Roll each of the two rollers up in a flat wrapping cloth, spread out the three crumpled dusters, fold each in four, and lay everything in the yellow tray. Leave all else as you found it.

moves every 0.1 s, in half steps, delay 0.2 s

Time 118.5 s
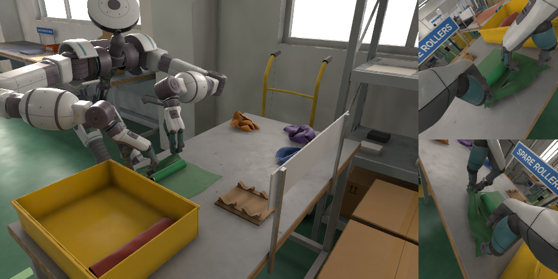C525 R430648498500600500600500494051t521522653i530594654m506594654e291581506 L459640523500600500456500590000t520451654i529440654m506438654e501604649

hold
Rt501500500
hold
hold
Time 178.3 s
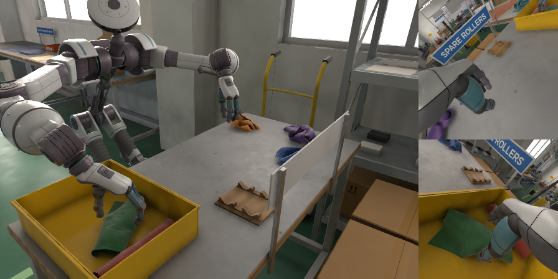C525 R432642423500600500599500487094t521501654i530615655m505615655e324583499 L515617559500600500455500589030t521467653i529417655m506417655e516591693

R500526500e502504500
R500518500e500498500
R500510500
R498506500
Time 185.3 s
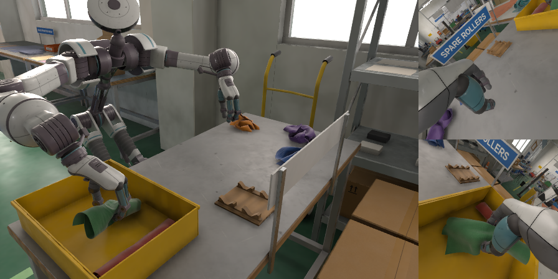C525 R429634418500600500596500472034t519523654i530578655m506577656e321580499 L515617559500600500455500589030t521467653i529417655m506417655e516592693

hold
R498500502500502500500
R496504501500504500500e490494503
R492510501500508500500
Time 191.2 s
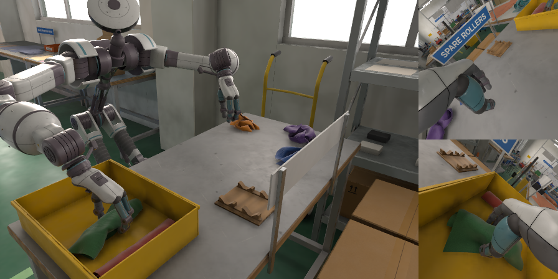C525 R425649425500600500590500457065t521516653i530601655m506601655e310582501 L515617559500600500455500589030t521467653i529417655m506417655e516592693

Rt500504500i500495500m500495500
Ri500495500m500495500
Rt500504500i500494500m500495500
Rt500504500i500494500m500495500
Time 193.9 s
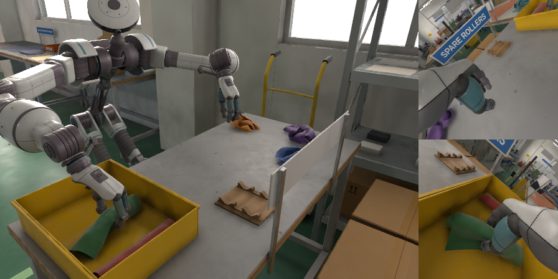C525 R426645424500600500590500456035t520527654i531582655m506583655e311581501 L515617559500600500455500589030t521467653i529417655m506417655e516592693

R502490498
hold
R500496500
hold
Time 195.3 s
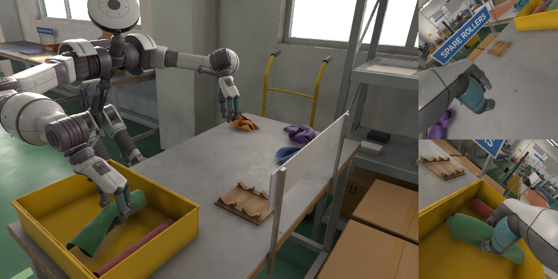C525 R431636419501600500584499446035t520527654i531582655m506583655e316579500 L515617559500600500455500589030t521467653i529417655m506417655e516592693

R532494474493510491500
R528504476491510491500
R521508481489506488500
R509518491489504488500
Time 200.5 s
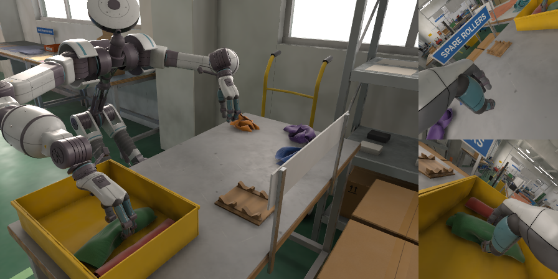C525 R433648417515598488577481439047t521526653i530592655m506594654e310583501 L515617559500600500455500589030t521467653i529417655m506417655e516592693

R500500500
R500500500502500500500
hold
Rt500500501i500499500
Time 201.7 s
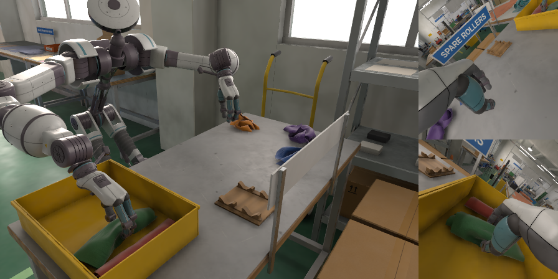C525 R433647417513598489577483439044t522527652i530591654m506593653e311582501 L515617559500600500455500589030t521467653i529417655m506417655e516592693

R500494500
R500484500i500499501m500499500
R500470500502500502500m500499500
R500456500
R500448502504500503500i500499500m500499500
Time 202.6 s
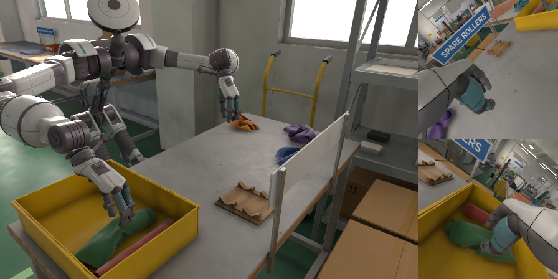C525 R433636417511599491578486439044t521525653i530589655m506590654e311579501 L515617559500600500455500589030t521467653i529417655m506417655e516592693

R490442513503500505500m500506500
R490440513505500505500
R488444516507500507500
R489450523507500509500
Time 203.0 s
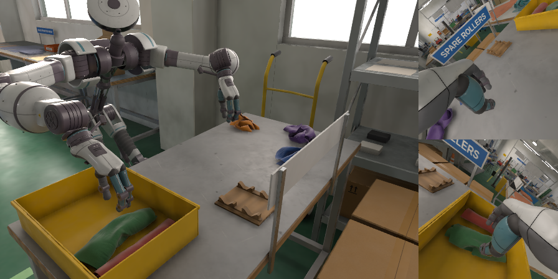C525 R431623419508599493578489438060t521518653i530598655m506599654e310574501 L515617559500600500455500589030t521467653i529417655m506417655e515591693

R489458525507500509500
R489470521507500507500
R492480513505500507500
R495488507e500486500
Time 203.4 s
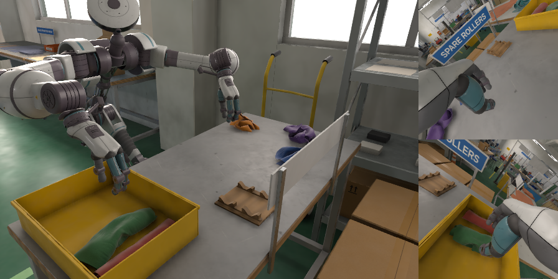C525 R429612424503600498578496438062t521517653i530599655m506599654e309571501 L515617559500600500455500589030t521467653i529417655m506417655e515591693

hold
hold
hold
hold
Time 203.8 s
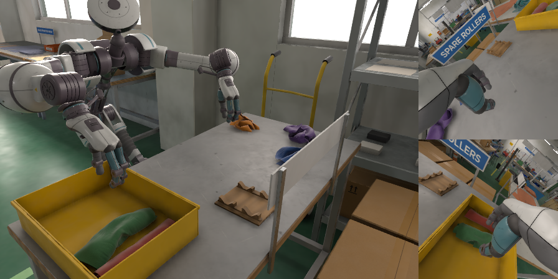C525 R427610426500600500578500438062t521517653i530599655m506599654e309569501 L515617559500600500455500589030t521467653i529417655m506417655e516592693

R505510495t500497500i500502500m500502500
R508522489t500494500i500506500m500506500
R510536483t500493500i500507500m500507500
R513544480
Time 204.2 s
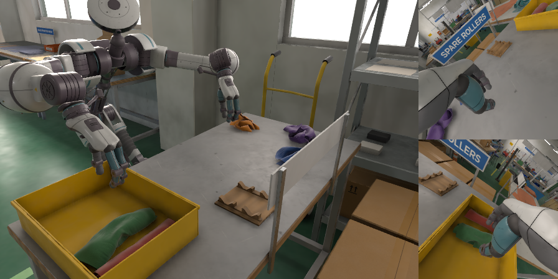C525 R427610426500600500578500438062t521517653i530599655m506599654e310569501 L515617559500600500455500589030t521467653i529417655m506417655e516592693

R518548474i500502500m500502500
R518552474
R515556478
R511560481e521516497
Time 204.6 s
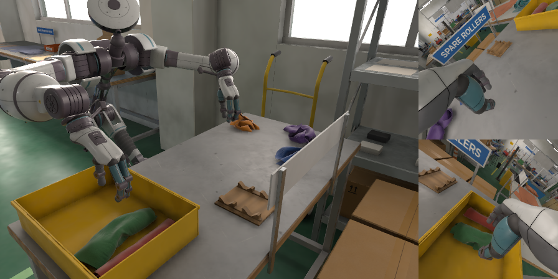C525 R430617422500600500579500438076t521510653i530606655m506606654e314571500 L515617559500600500455500589030t521467653i529417655m506417655e516592693

R508560487e514514498
R503562492
R502564498
R500562498
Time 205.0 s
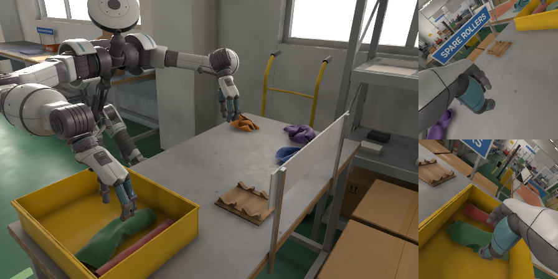C525 R433631417500600500579500438076t521509653i530606655m506606654e319575500 L515617559500600500455500589030t521467653i529417655m506417655e516591693

R500556500
R500546500
R500532502
R500522502
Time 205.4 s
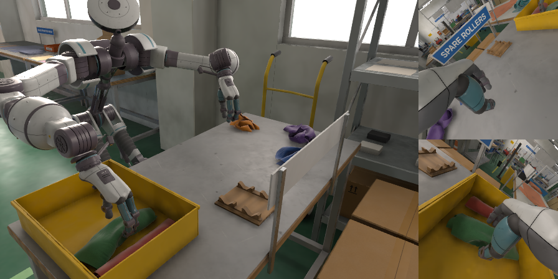C525 R433644417500600500578500438076t521509653i530606655m506606654e320580500 L515617559500600500455500589030t521467653i529417655m506417655e516592693

R500512500
hold
hold
hold
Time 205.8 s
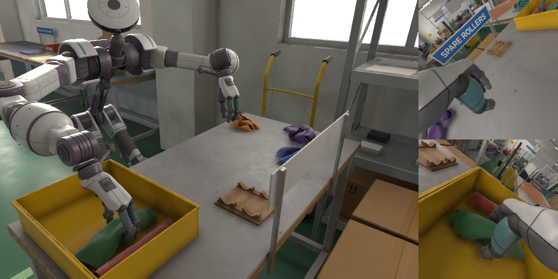C525 R433649417500600500579500438076t521509653i530606655m506606654e320582500 L515617559500600500455500589030t521467653i529417655m506417655e516592693

Rt500504500i500497500m500497500
Rt500505500i500496500m500495500
Rt500505500i500496500m500495500
Rt500504500i500496500m500495500
Rt500504500i500495500m500495500
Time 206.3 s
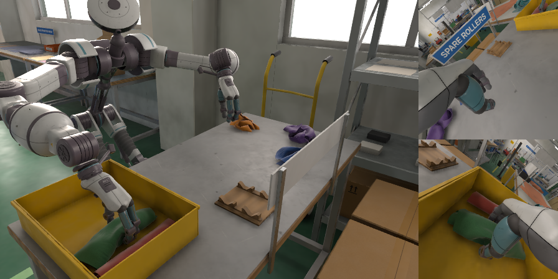C525 R433649417500600500579500438069t521513653i530603655m506603654e320582500 L515617559500600500455500589030t521467653i529417655m506417655e516592693

Rt500504500i500495500m500495500
Rt500504500i500495500m500495500
Rt500504500i500495500m500495500
Rt500504500i500495500m500495500
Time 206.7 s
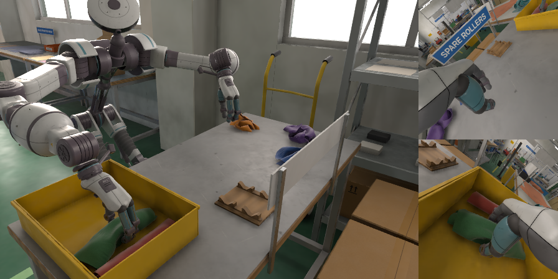C525 R433649417500600500579500438060t521517653i530598655m506597654e320582500 L515617559500600500455500589030t521467653i529417655m506417655e516592693

Rt500504500i500494500m500495500
Rt500504500i500494500m500495500
Rt500504500i500494500m500495500
Rt500504500i500494500m500495500
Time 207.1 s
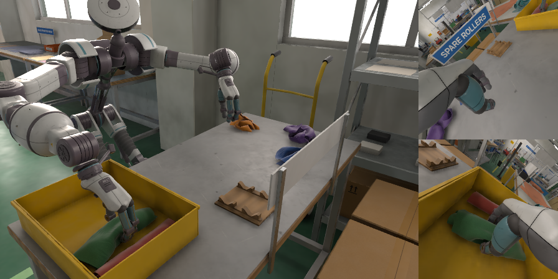C525 R433649417500600500579500438048t521522653i530591655m506591655e320582500 L515617559500600500455500589030t521467653i529417655m506417655e516592693

Rt500504500i500494500m500495500
Rt500505500i500494500m500495500
Rt500505500i500493500m500495500
Rt500506500i500493500m500494500
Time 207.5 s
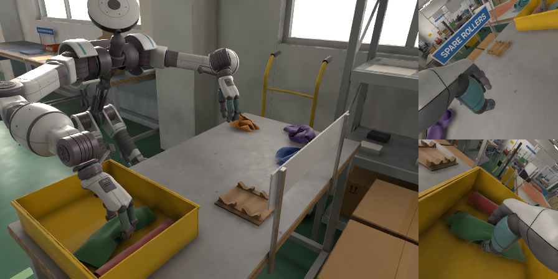C525 R433649417500600500579500438038t522526653i530584655m506585655e320582500 L515617559500600500455500589030t521467653i529417655m506417655e516592693

Rt500502499i500494499m500494499
Ri500497499m500496499
Rt501516497i500488497m500495498
Rt502528495i500482495m500492497
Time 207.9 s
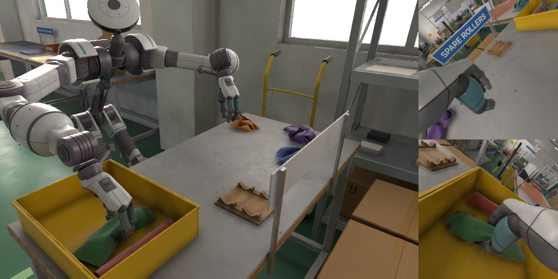C525 R433649417500600500579500438036t521524654i530581656m506582655e320582500 L515617559500600500455500589030t521467653i529417655m506417655e516592693

Rt503536491i500477492m501489496
hold
Rt503535490i499477492
hold
hold
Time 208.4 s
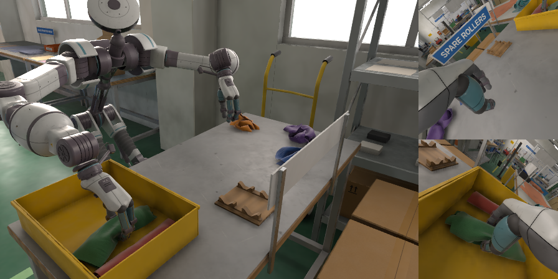C525 R433649417500600500578500438034t521526654i531579655m506582655e320582500 L515617559500600500455500589030t521467653i529417655m506417655e516592693

hold
hold
R500492500
R498486500e498488500
R498480500
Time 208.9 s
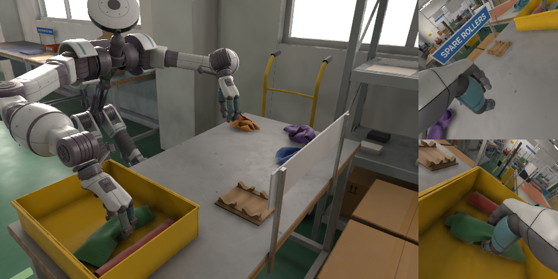C525 R433649417500600500578500438034t521526654i531579655m506582655e320582500 L515617559500600500455500589030t521467653i529417655m506417655e516592693

R498474502m500488495
R498470502
R498466502
R498468500
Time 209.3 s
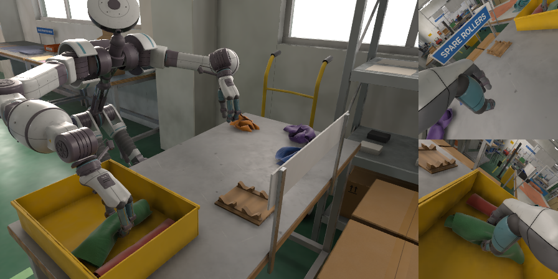C525 R433645417500600500579500438032t521527654i531579655m506582655e320580500 L515617559500600500455500589030t521467653i529417655m506417655e516591693

R498474500
R498482500
R500486502
hold
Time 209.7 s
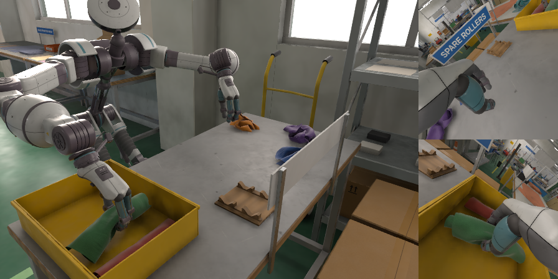C525 R432640417500600500579500438033t521527654i531579655m506582655e319579500 L515617559500600500455500589030t521467653i529417655m506417655e516591693

hold
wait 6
R500496500
R500488500
R498478500
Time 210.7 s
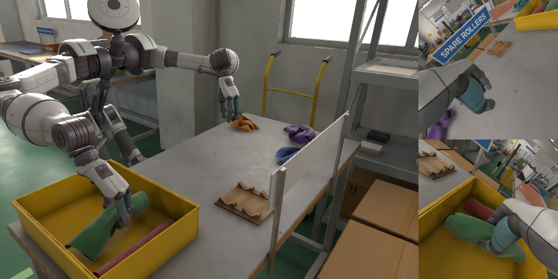C525 R432638417500600500579500438033t521527654i531579655m506582655e319578500 L515617559500600500455500589030t521467653i529417655m506417655e516591693

R498466502
R498458502
R497452504e500478498
R497450506
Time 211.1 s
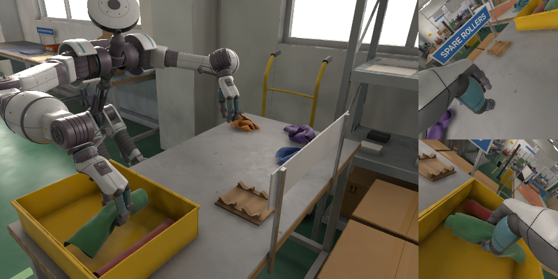C525 R432635417500600500578500438032t521527654i531579655m506582655e318577500 L515617559500600500455500589030t521467653i529417655m506417655e516591693

R495450507
R493450509
R491450509
R492452511
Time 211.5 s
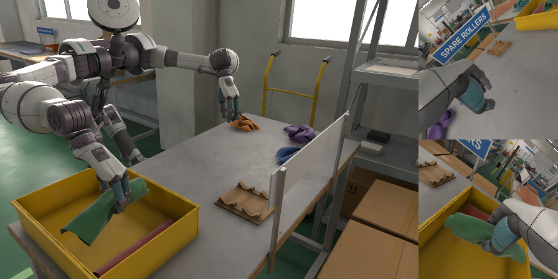C525 R431625418500600500579500438032t521527654i531579655m506582655e317573500 L515617559500600500455500589030t521467653i529417655m506417655e515591693

R492458513
R492464513
R493474509
R497480506
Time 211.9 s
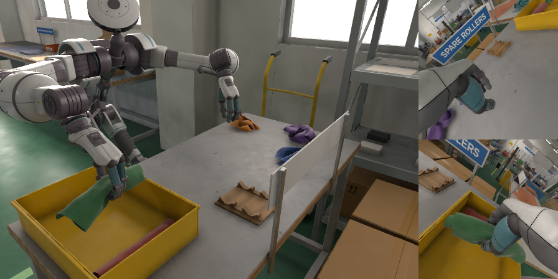C525 R430616420500600500578500438032t521527654i531579655m506582655e315571500 L515617559500600500455500589030t521467653i529417655m506417655e515591693

hold
R500494502
Re500494500
hold
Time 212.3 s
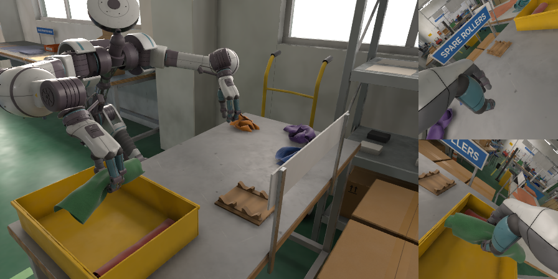C525 R429612421500600500578500438033t521527654i531579655m506582655e313570500 L515617559500600500455500589030t521467653i529417655m506417655e515591693

hold
hold
R500498500
hold
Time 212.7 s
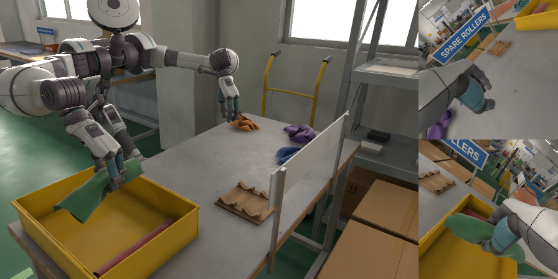C525 R429612422500600500578500438033t521527654i531579655m506582655e313569500 L515617559500600500455500589030t521467653i529417655m506417655e515591693

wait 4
R504494513 L504500503
R506490527 L507500505
R512484544 L511498510500502500500
R517480555 L513498512
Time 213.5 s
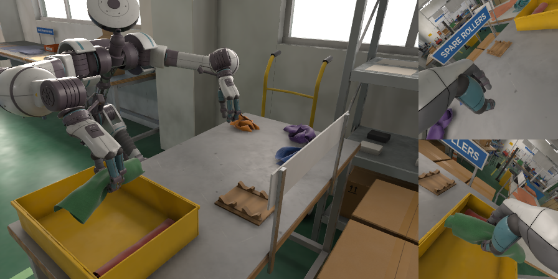C525 R429612422500600500578500438033t521527654i531579655m506582655e313569501 L515617559500600500455500590030t521467653i529417655m506417655e515591694

R524484564e488490502 L514498514500502500500
R527490566e490488503 L516498514500502500500
R531494567 L518498515500502500500
R533496565 L518496513500504500500
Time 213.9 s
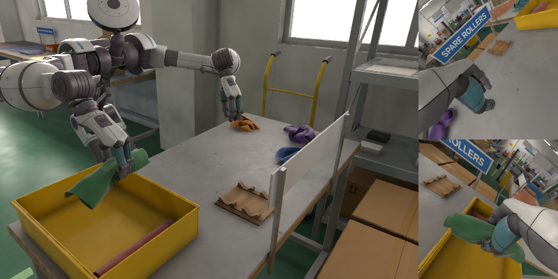C525 R432609433500600500578500438033t521527654i531579655m506582655e310568501 L518617561500600500456500590030t521467653i529417655m506417655e516591696

R535502565 L516498514
R535502565 L516498514500502500500
R535500565 L518500515500502500500
R535498565e512492498 L518500513
